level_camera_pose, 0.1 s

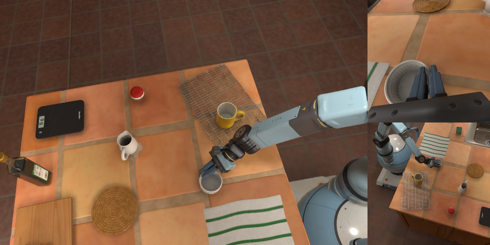R 18 1047 297, -71 60 -36, -46 0 89, 11. Camera 1090, -5 89 44, 100 6 0
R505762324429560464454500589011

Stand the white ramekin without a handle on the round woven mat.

R503760324429560463454500589001
